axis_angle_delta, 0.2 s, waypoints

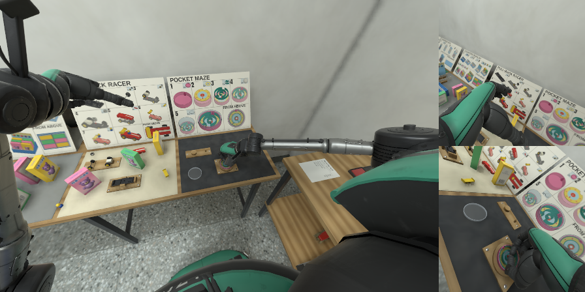R 470 -229 782, 0 0 -100, 93 36 0, 0, tips 18 37 107, 19 53 108, 6 45 63, -10 43 56, -22 42 51. L 498 78 1162, 52 -59 -62, -78 -62 -6, 96, tips 15 12 123, 21 -106 124, 4 -106 125, -13 -107 122, -28 -104 102. Camera 109 -31 1347, 61 -27 -74, -38 -93 3

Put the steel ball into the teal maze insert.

right position: 0.0 0.0 -0.4; rotation: 0.05 0.28 0.96 0.9; thumb: 0.2 1.3 -0.7; index: 0.2 -1.1 -0.7; middle: 0.0 0.0 0.0; ring: 0.0 0.0 0.0; little: 0.0 0.0 0.0
left position: 0.0 0.0 0.0; rotation: 0.09 -0.75 0.65 0.2
